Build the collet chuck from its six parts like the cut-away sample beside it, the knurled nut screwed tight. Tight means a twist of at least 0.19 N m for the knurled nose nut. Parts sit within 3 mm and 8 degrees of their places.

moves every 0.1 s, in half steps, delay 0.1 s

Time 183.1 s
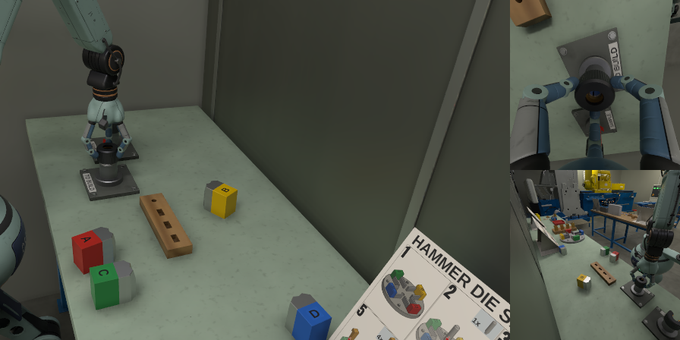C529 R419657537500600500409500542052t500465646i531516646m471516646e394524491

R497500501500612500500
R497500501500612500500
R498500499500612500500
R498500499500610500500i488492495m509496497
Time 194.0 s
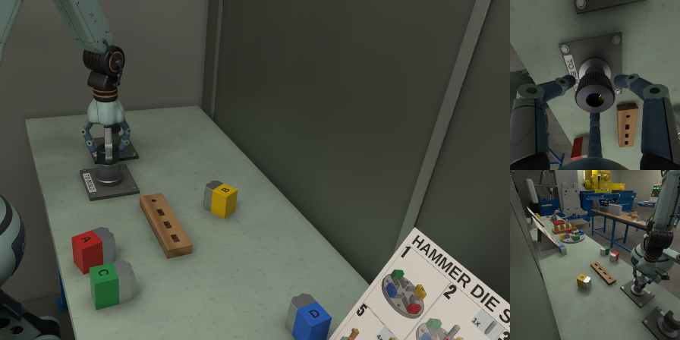C529 R419658537500600500600500490065t500459646i535520646m465520646e395524492

R500500500500384500500
R500500500499384502500
R500500500499384502500
R502502501500384500500
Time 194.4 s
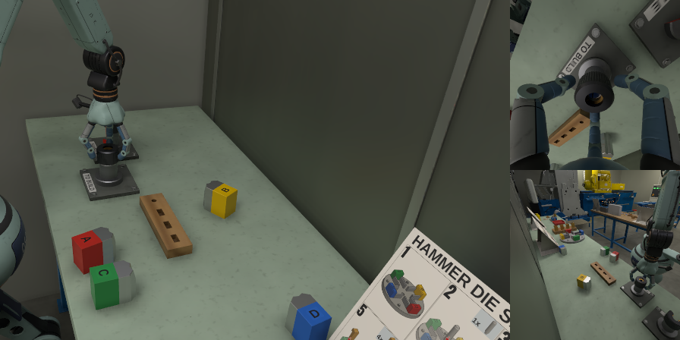C529 R419658537500600500572500570065t500459646i535520646m465520646e395524492

R500500500500382500500
R500500500500382500500
R500500500500382500500
R500500500498382499500
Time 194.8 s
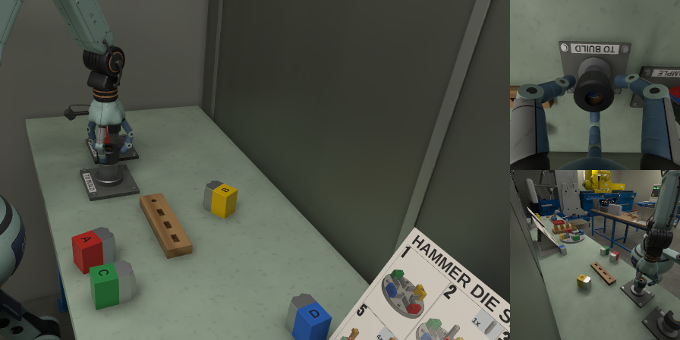C529 R419658537500600500492500600065t500459646i535520646m465520646e395524492

R500500500498384499500
R500500500499384502500
R500500500499382502500
R500500500500382500500
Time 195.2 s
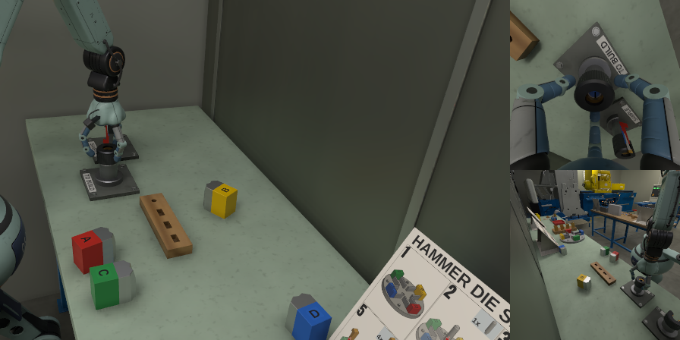C529 R419658537500600500419500558065t500459646i535520646m465520646e395524492

R500500500500382500500
R500500500500382500500
R500500500500384500500
R500500500500382500500
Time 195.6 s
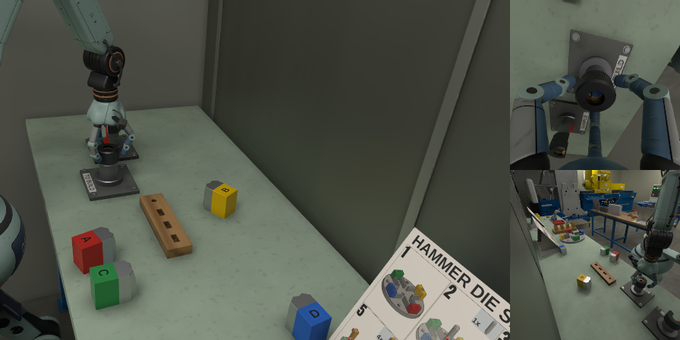C529 R419658537500600500401500484065t500459646i535520646m465520646e395524492

R500500500500390500500
R500500500500434500500
R500500500500476500500
hold
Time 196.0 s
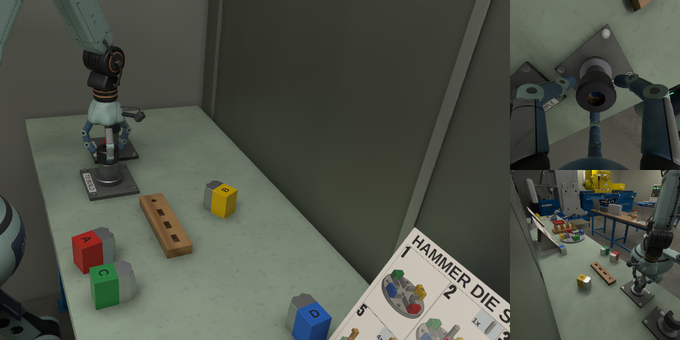C529 R419658537500600500438500422065t500459646i535520646m465520646e395524492

hold
R500500500500504500500t500504500i496498500m504498500
R500500500500506500500
R500500500500512500500t500504500i496498500
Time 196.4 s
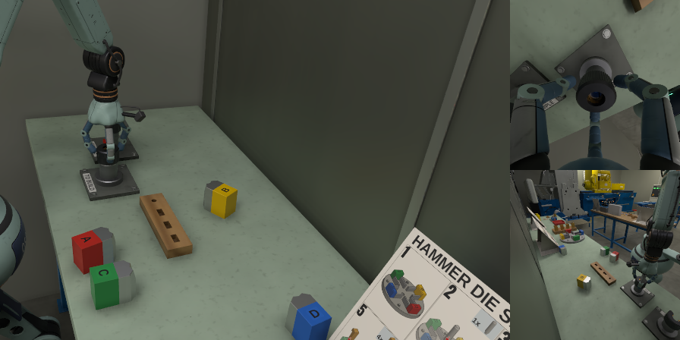C529 R419658537500600500437500422062t500461646i534519646m466519646e395524492

R500500500500526500500t500504500i499500500m504498500
R500500500500560500500t500504500i500501500
R500500500500594500500t500501500i497498500
R500500500500606500500t500504499i491495498m506496498
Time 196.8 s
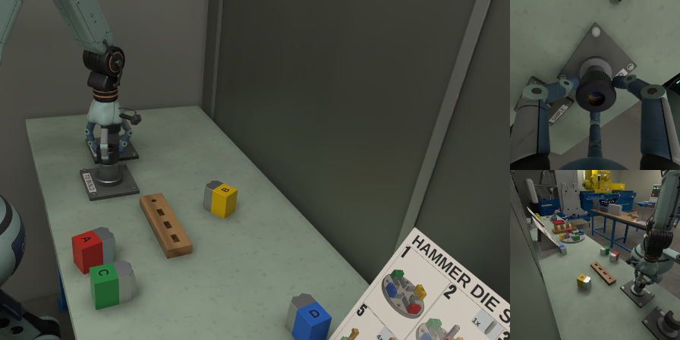C529 R419658537500600500416500446056t500465646i533519646m470518646e395524492

R500500500500612500500t500508497i486492496m511493496
R500500500500614500500t500510497i486493496m512492496
R500500500500612500500
R500500500501612498500m511494497
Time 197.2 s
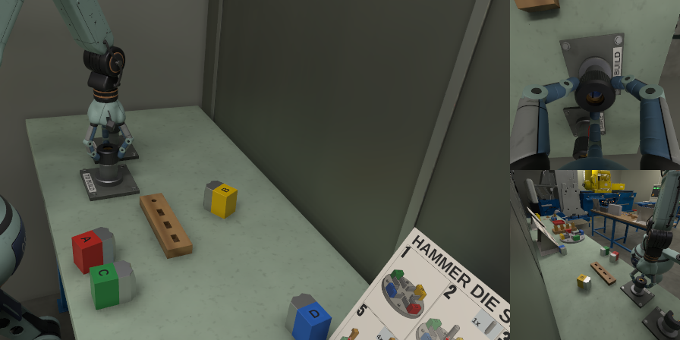C529 R419658537500600500401500516052t500466646i531517646m471517646e395525492

R500500500501612498500i487494496
R500500500500614500500
R499500502500612500500
R499500502500610500500
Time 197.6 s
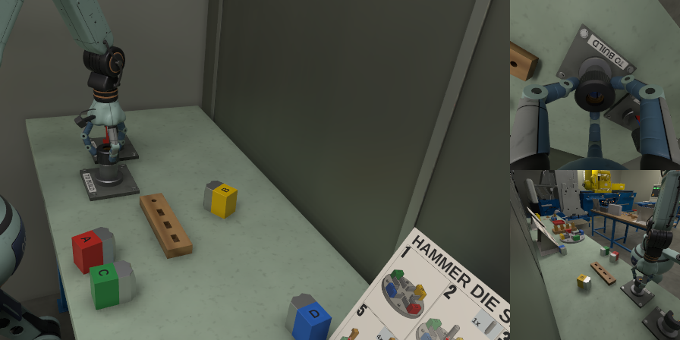C529 R419658537500600500447500585052t500465646i530517646m471516646e395525492

R499500502500610500500
R499500502500610500500
R497500501501612498500
R497500501501612498500
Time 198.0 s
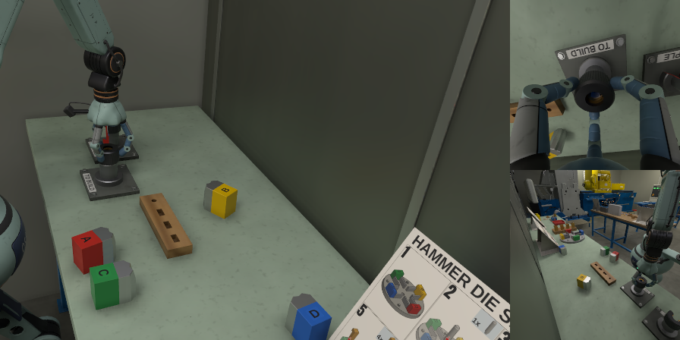C529 R419658537500600500537500593052t500465646i530517646m470516646e395525492

R499500502501612498500
R499500502502612501500i490493497m513494496
R499500502502612501500
R499500502501610498500
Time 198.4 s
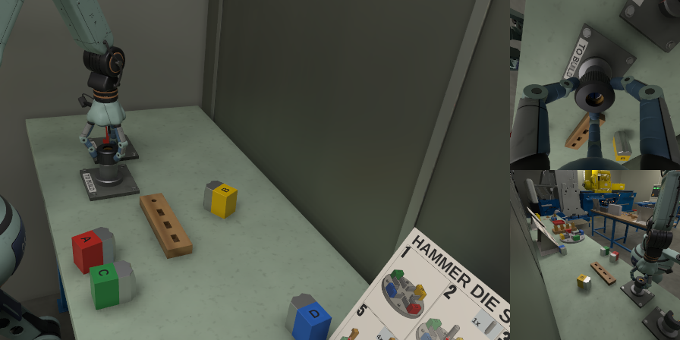C529 R419658537500600500590500544052t500466646i529517646m470516646e395525492

R499500502501612498500
R499500502500612500500
R499500502500610500500
R501500503501612498500
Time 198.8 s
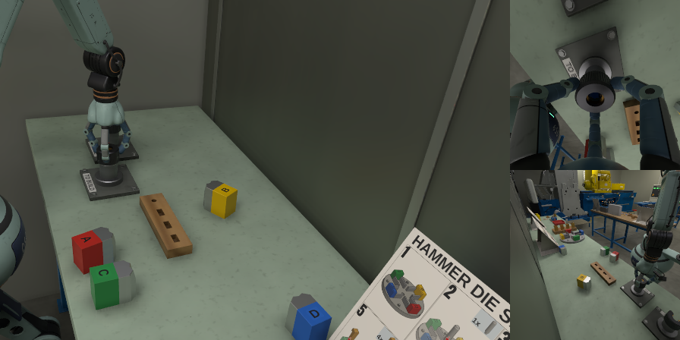C529 R419659537500600500593500464052t500466646i530517646m470517646e395525492

R501500503501610498500
R499500502501614498500
R501500503501610498500
R501500503501598498500t500508498i488493496m512492496
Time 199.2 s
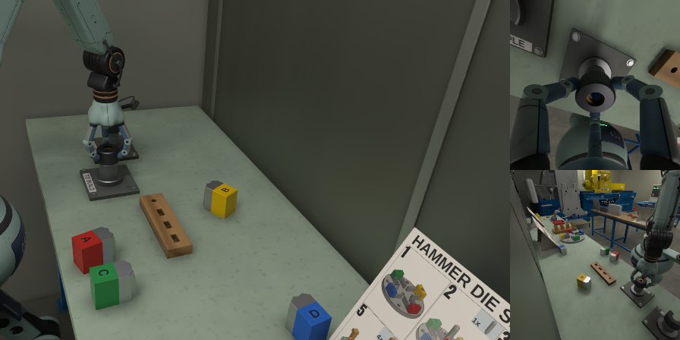C529 R419659537500600499525499403052t500466646i530517646m471517646e395525492

R501500503502580501500
R501500503502548501500
R501500503500518500500
hold
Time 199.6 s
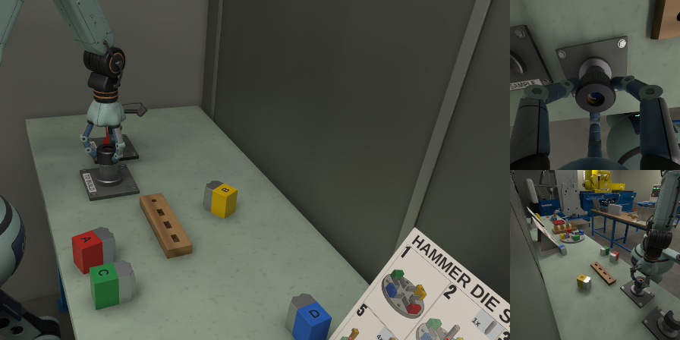C529 R419659537500600500477500403052t500466646i530518646m471517646e395525492

hold
R500500500501500498500t500506498i491494497m509494497
Rt500502499i497498499m503498499
R501500503500484500500t500499500i501501500m499501500
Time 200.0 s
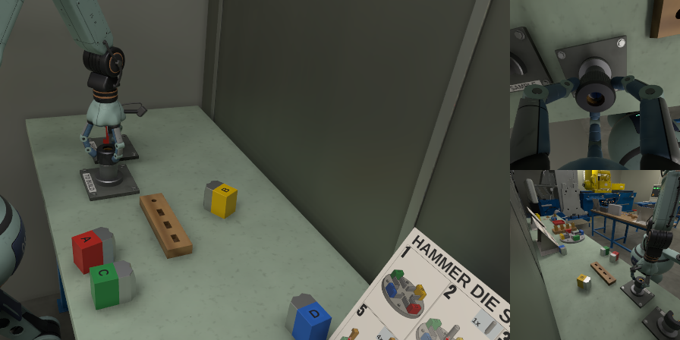C529 R419659537500600500476500403053t500466646i530517646m471517646e395525492

R501500503500462500500t500497500i503502500m497502500
R500500500500428500500t500495500i504502500m496502500
R500500500500400500500t500496500
R500500500499388502500m498502500
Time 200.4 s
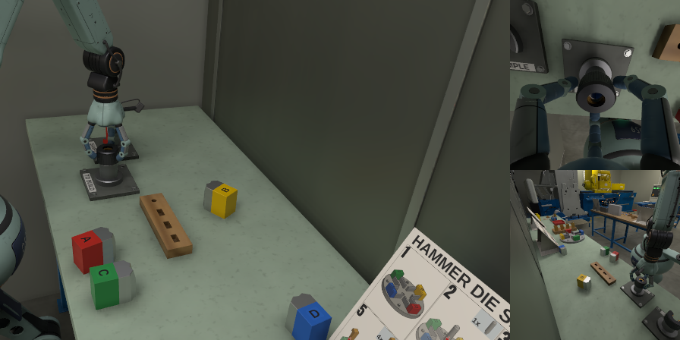C529 R419659537500600500515500401061t500462646i534520646m467519646e395525492

R500500500499384502500t500499500
R500500500500382500500t500498501i501500500m499501500
R500500500500384500500
R500500500500384500500
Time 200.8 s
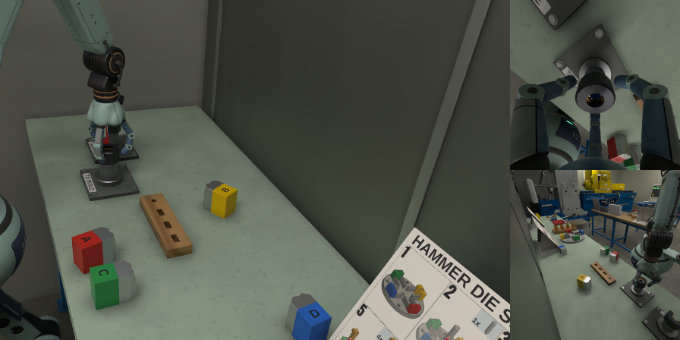C529 R419659537500600500585500448064t500460646i535521646m465520646e395525492

R500500500499384502500
R501500498499382502500
R500500500500384500500
R500500500500384500500
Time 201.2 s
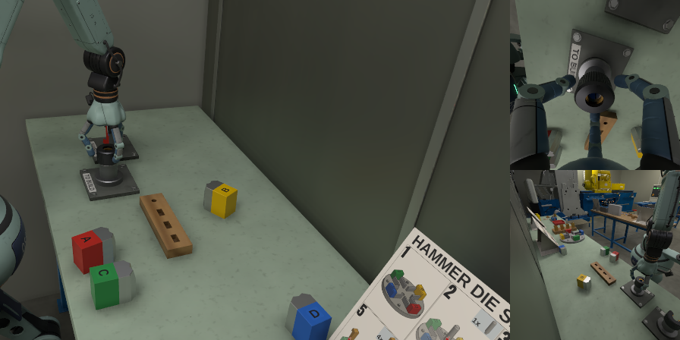C529 R419659537500600500598500521065t500459647i535520646m465520646e395525492

R500500500500384500500
R500500500500384500500
R500500500498384499500
R500500500497384501500
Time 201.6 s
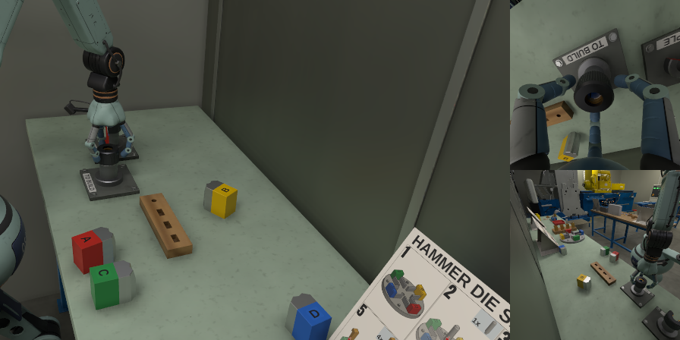C529 R419659537500600501536499593065t500459647i535520646m465520646e395525492

R500500500499382502500
R500500500500386500500
R500500500500384500500
R500500500500384500500
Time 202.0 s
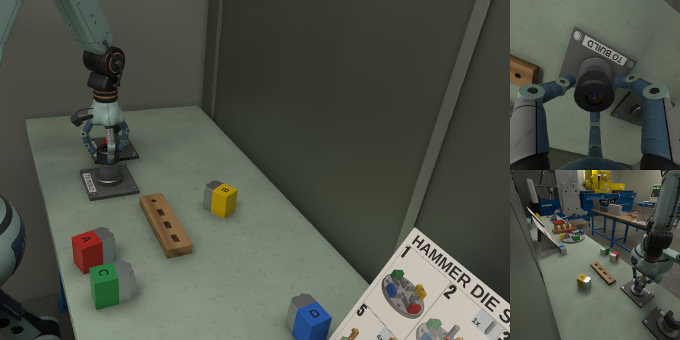C529 R419659537500600500461500592065t500459647i535520646m465520646e395525492

R500500500500384500500
R500500500500382500500
R500500500498382499500
R500500500498384499500
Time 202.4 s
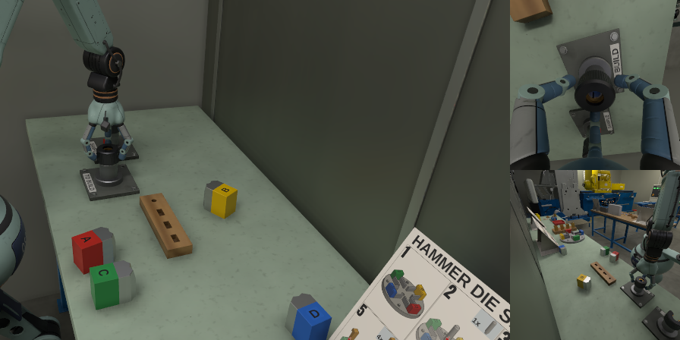C529 R419659537500600500404500529065t500459647i535520646m465520646e395525492

R500500500499384502500
R500500500499386502500
R500500500500394500500
R500500500500430500500
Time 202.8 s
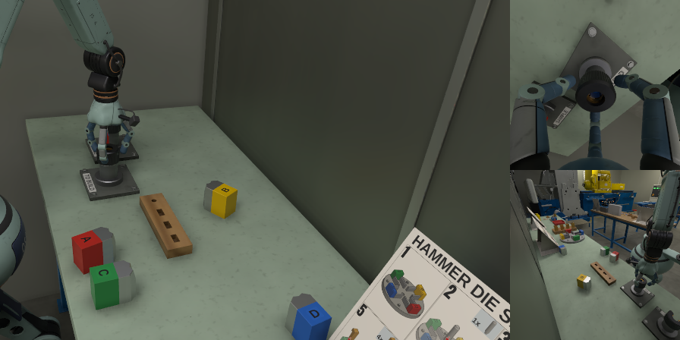C529 R419659537500600500416500446065t500459647i535520646m465520646e395525492

hold
hold
hold
R500500500500502500500t500505500i496498500m504498500
R500500500500506500500
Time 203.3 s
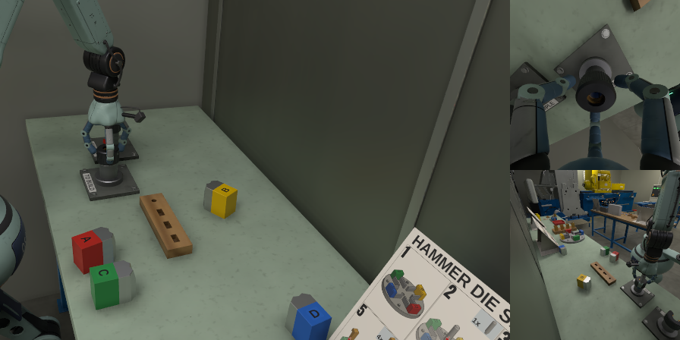C529 R419659537500600500436500423065t500459647i535520646m465520646e395525492

R500500500500512500500t500505500i496498500m504498500
R500500500500526500500t500504500i496497500m504498500
R500500500500560500500t500502499i497498499
R500500500501592498500t500506498i492495498m507496498
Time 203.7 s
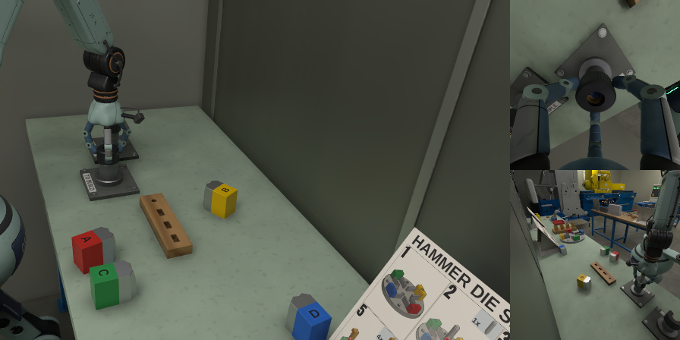C529 R419659537500600500431500428056t500464647i532519646m469518646e395525492

R500500500501608498500t500510497i486494496m512492496
R500500500500612500500i486494496
R500500500500612500500
R499500502501610498500
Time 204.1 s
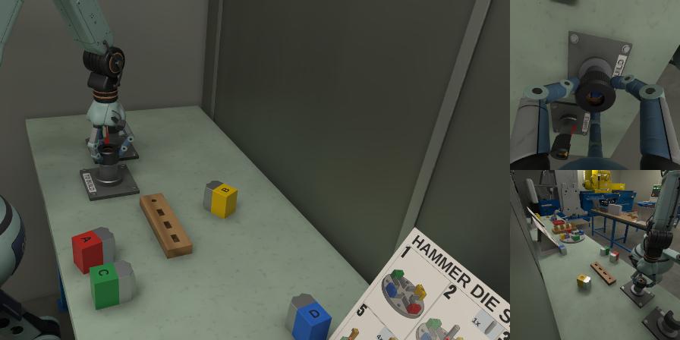C529 R419659537500600500401500488052t500466646i531517646m471517646e395525492

R499500502501610498500
R499500502500612500500
R499500502502614501500
R499500502501612498500
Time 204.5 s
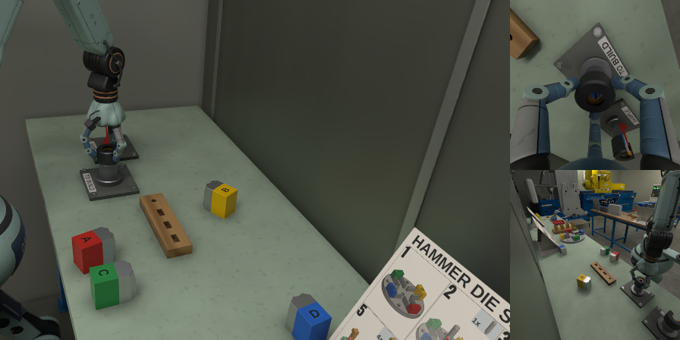C529 R419659537500600500431500573052t500466646i530516646m471517646e395525492

R499498502501612498500
R499500502500612500500
R499500502502612501500
R499498502503610499500
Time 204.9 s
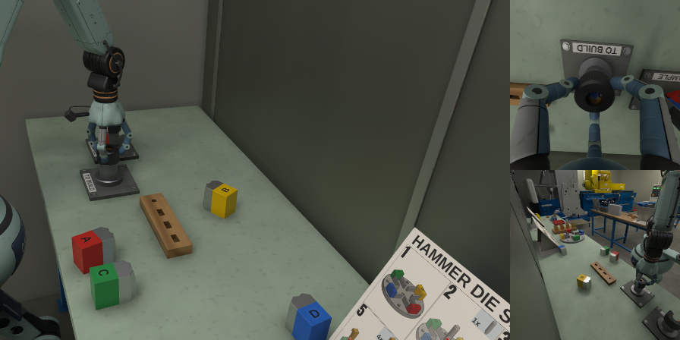C529 R419659537500600499509501600052t500465646i530516646m470516646e395525493

R499500502501612498500
R499500502500614500500
R499500502500610500500
R499500502501612498500
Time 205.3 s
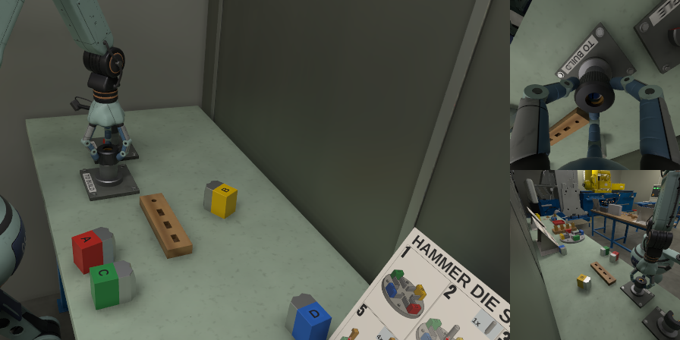C529 R419659537500600500580500560052t500466646i529517646m470516646e395525492

R499500502501612498500
R499500502501610498500t500510497i490494496m514494495
R499500502501614498500
R499498502503614499500
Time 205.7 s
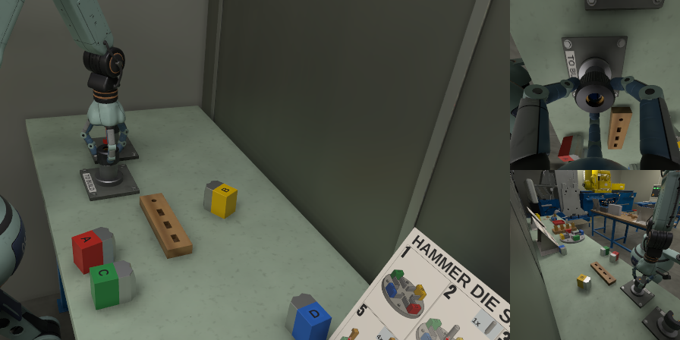C529 R419659537500600499598500482052t500466646i529517646m470517646e395525493

R501498503503612499500
R502500501500612500500
R501498503500612500500
R501498503501610498500
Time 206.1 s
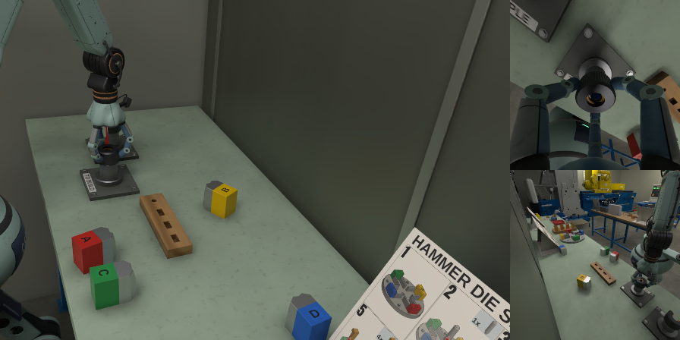C529 R419659537500600500561500421052t500467646i530518646m470518646e395525492

R500500500501596498500
R500498500500574500500
R500498500500544500500t500508498i487493497m512491496
R500500500500514500500
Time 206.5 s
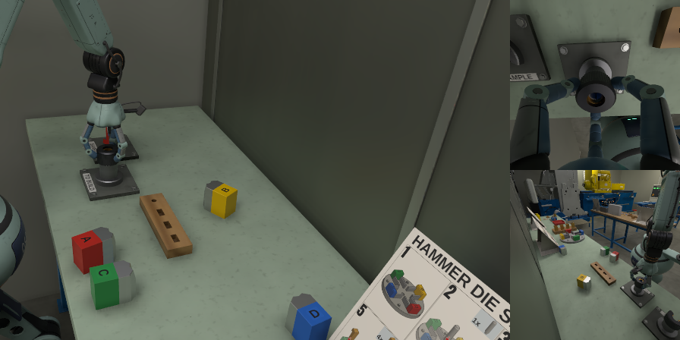C529 R419659537500600500484500401052t500467646i531517646m471518646e395525492

hold
hold
R499498502500502500500t500504499i494497498m506496498
Rt500501500i501500500m501500500
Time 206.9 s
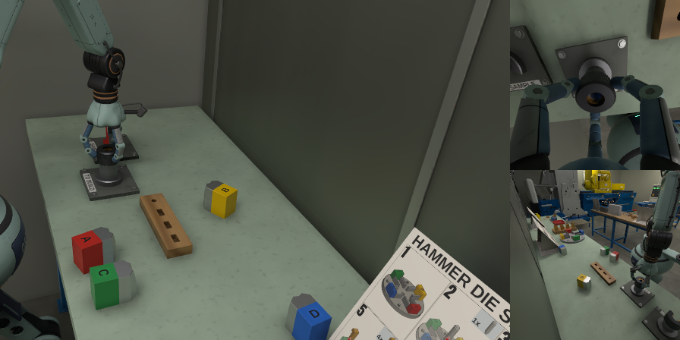C529 R419659537500600500478500403052t500467646i530517646m471517646e395525492

R500500500500486500500t500498500i502501500m498501500
R500500500500462500500t500496500i503502500m496502500
R500500500500430500500t500495500i503502500
R500500500500402500500
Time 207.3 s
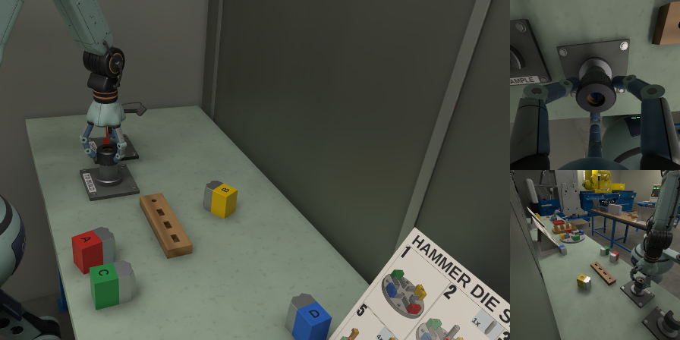C529 R419659537500600500485500401056t500465646i532519646m469518646e395525492

R500500500499390502500t500497500m498501500
R500500500499390502500
R500500500500386500500i501500500
R500500500500388500500m499500500
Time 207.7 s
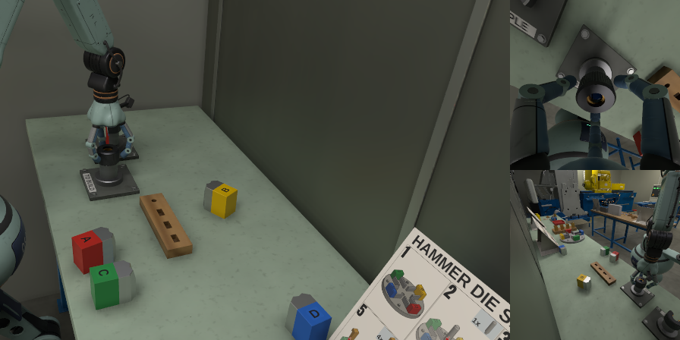C529 R419659537500600500563500422064t500460646i535520646m466520646e395525492

R500500500500388500500
R500500500500386500500
R500500500500386500500t500499500
R500500500497388501500
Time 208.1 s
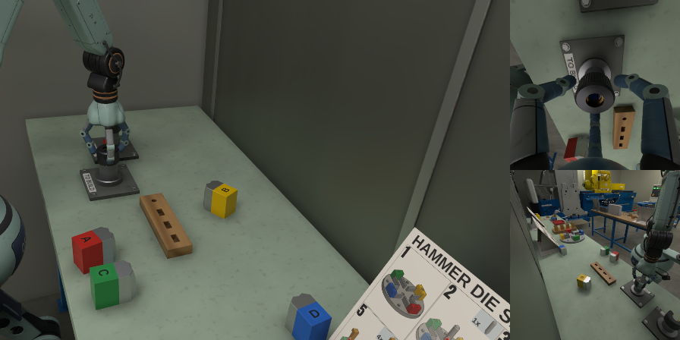C529 R419659537500600500600500496065t500460646i535520646m465520646e395525492

R500500500497388501500
R500500500499388502500
R500500500500388500500
R500500500500386500500
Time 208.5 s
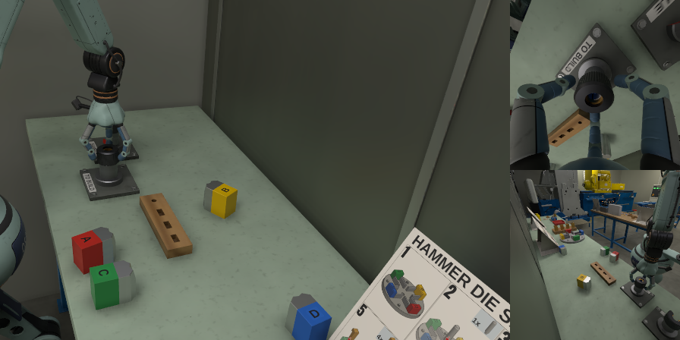C529 R419659537500600500569500572065t500459646i535520646m465520646e395525493

R500500500499386502500
R502500501499386502500
R502500501500388500500
R500500500500388500500
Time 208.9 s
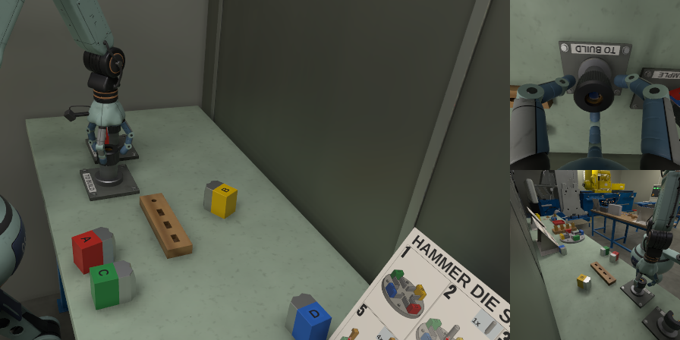C529 R419659537500600500502500600065t500459646i535520646m465520646e395525492

R498500499500388500500
R500500500500396500500
R500500500500436500500
R500500500500476500500
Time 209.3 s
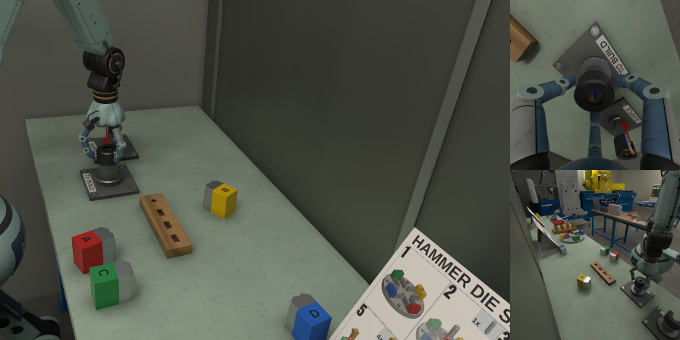C529 R419659537500600500421500561065t500459646i535520646m465520646e395525492

hold
hold
R500500500498504499500t500504500i496498500m504498500
R500500500498506499500
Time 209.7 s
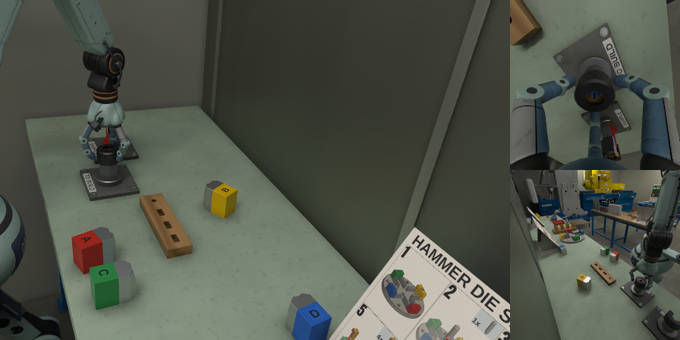C529 R419659537500600500415500552065t500459646i535520646m465520646e395525492

R500500500500512500500t500504500i496498500
R500500500502526501500t500504500i496498500m504498500
R500500500500560500500t500504500
R500500500500594500500t500502500
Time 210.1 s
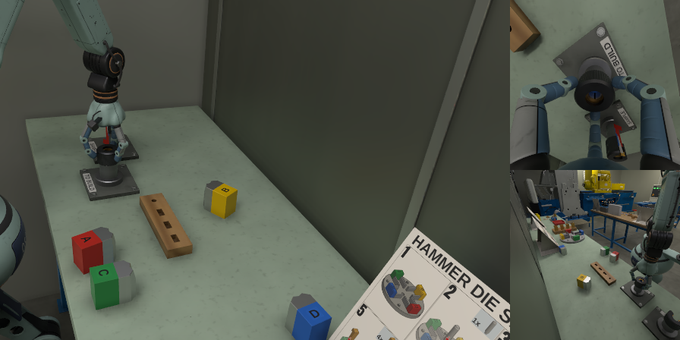C529 R419659537500600500421500561056t500463646i531518646m469518646e395525492

R500500500500608500500t500505499i492496498m507496498
R500500500501610498500t500510497i486493495m512492496
R500500500501612498500t500511497
R500500500500612500500
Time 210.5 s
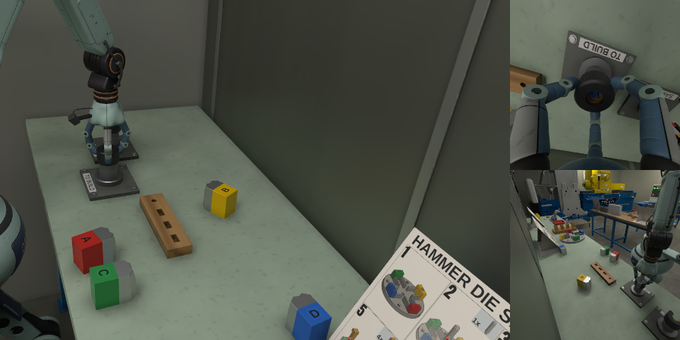C529 R419659537500600500474500596054t500464646i530517647m471517646e395525493

R500500500500612500500i488493496m512493496
R500500500501612498500
R498500499503612499500
R497500501502608501500
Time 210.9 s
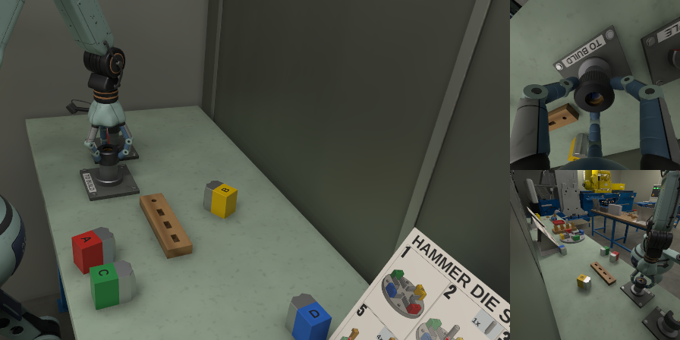C529 R419659537500600499563500578052t500465646i529517646m471517646e395525493

R499500502500588500500
R499500502500566500500
R499500502501558498500
R499500502501556498500
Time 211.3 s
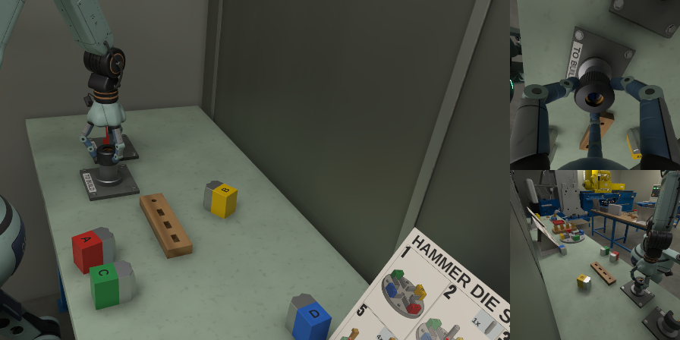C529 R419659537500600500598500522052t500465646i529518646m470517646e395525493

R499500502500556500500
R499500502502554501500
R499500502501554498500
R499500502501556498500
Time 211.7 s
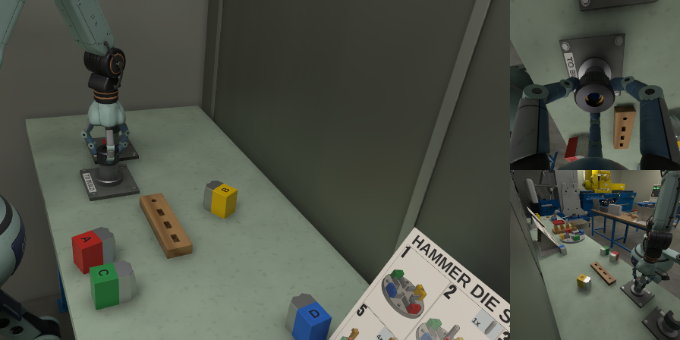C529 R419659537500600500598500480052t500466646i529518646m470517646e395525493

R499500502500556500500
R499500502500556500500
R499500502501556498500
R499500502501554498500t500508498i486495496m510487496
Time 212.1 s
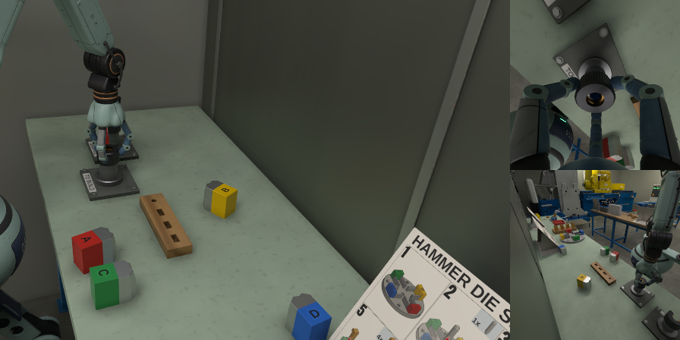C529 R419659537500600500582500442053t500466646i531515646m472520646e395525493

R499498502500542500500i485498497m508484496
R500500500500488500500i484500497m507483496
Ri485501496m506482495
hold
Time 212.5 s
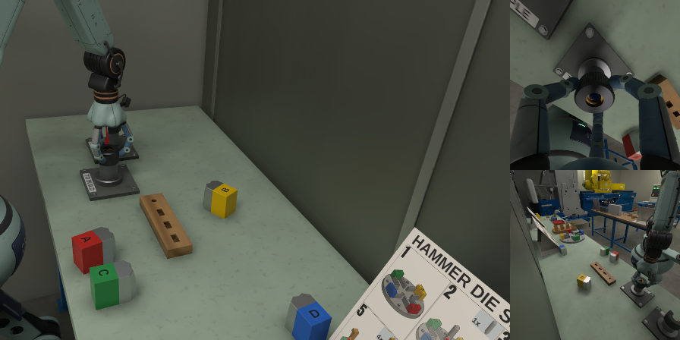C529 R419659537500600500570500428052t500466646i529515646m472521646e395525493

Ri489497496m510486495
hold
R496500499500502500500
R496500499500512500500
R496500499500520500500
